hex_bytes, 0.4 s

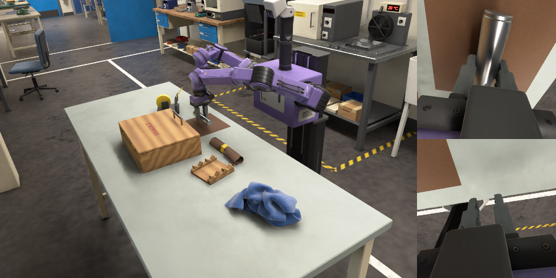R -71 673 1723, 1 100 -1, -51 1 86, 24. L -88 720 1532, 0 100 0, 86 0 50, 32. Base. Camera 1644, -4 48 87, 100 8 0

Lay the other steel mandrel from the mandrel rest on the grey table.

800800800800800800BD78238068A2800800800C4C800800800
